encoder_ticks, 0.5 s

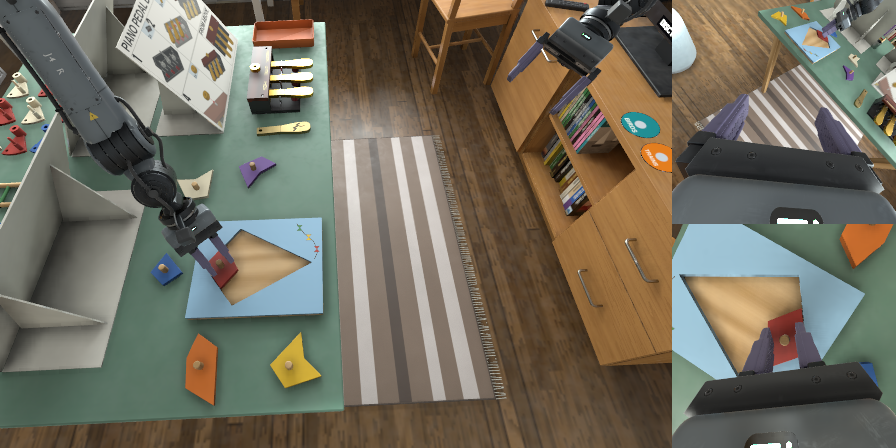R joints -1 75 -59 85 0 -2 -106, 330 -535 817, 48 8 -87, 16 -99 0, 32. L joints 37 53 -56 96 -52 18 -137, 456 144 1028, 5 -82 -58, -97 -17 16, 94. Torso joints 586. Camera 717 -476 1494, -42 25 -87, 55 84 -2
2036,2904,1373,3010,2044,2020,846,32,2472,2656,1411,3142,1460,2249,488,94,586

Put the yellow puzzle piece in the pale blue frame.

2067,2961,1403,3083,1984,1988,888,32,2473,2656,1411,3142,1460,2249,488,94,586
